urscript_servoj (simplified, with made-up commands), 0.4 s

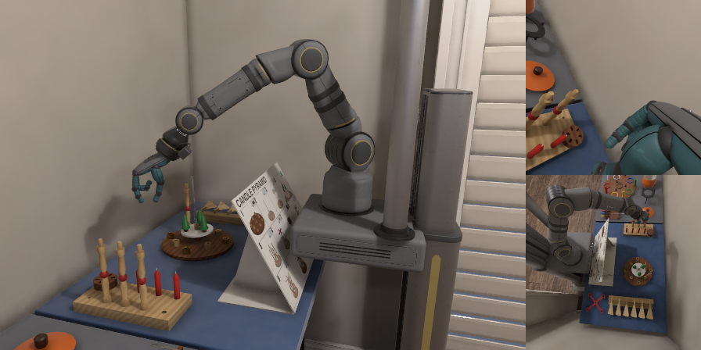R joints -39 23 -13 101 5 20 0, 514 248 248, 1 0 -100, 91 41 1, 11, tips 12 23 104, 13 56 106, 5 37 63. Torso joints 588. Base. Camera -5 1032 537, 27 -93 -25, -96 -28 0
servoj([-0.6764, 0.4007, -0.2212, 1.7586, 0.0921, 0.3416, 0.0048])
rq_move(220)
set_thumb([0.012, 0.023, 0.104])
set_index([0.013, 0.056, 0.106])
set_middle([0.005, 0.037, 0.063])
set_torso([0.588])
set_base([0.000, 0.000, 0.0000])

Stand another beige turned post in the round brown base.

servoj([-0.9463, 0.5417, -0.2810, 1.6413, 0.0008, 0.3480, 0.2374])
rq_move(219)
set_thumb([0.012, 0.022, 0.104])
set_index([0.012, 0.057, 0.105])
set_middle([0.005, 0.036, 0.062])
set_base([0.000, 0.000, 0.0001])
